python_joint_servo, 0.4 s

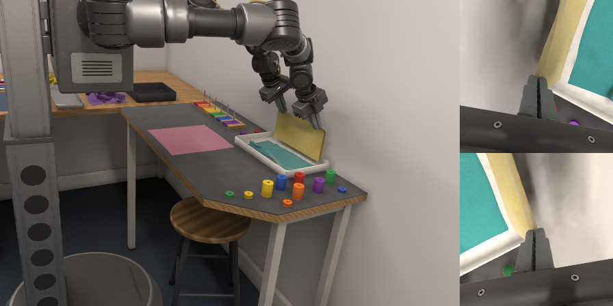R joints 95 14 -120 65 -44 -8 49, 755 -162 146, 53 6 -85, 84 10 53, 2. L joints 92 -9 -119 49 -57 -9 69, 736 20 145, 53 5 -85, -84 -9 -53, 2. Torso joints 737. Base. Camera -95 -1162 563, 43 81 -40, 90 -43 10
right.servo_j([1.654, 0.236, -2.092, 1.142, -0.771, -0.147, 0.857])
right.gripper.move(0.002)
left.servo_j([1.609, -0.164, -2.077, 0.849, -0.987, -0.162, 1.203])
left.gripper.move(0.002)
torso.move(0.737)
base.move(0.000, 0.000, 0.000)

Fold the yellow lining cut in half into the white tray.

right.servo_j([1.627, 0.268, -2.090, 1.222, -0.756, -0.219, 0.879])
right.gripper.move(0.000)
left.servo_j([1.585, -0.141, -2.068, 0.939, -0.987, -0.235, 1.253])
left.gripper.move(0.000)
